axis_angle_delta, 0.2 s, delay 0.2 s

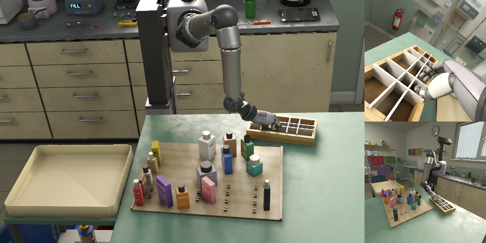R 367 -411 43, 22 30 -93, 97 -21 16, 21, tips 13 23 104, 20 57 105, 5 57 105, -8 33 54. Base. Camera 268 -1876 1102, -13 81 -57, 99 10 -8

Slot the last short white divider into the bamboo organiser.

position: -0.1 0.0 2.8; gripper: 2.9; thumb: -0.1 -0.8 0.1; index: 0.0 0.0 0.0; middle: 0.0 0.0 0.0; ring: 0.0 0.0 0.0
base: 0.0 0.0 0.0
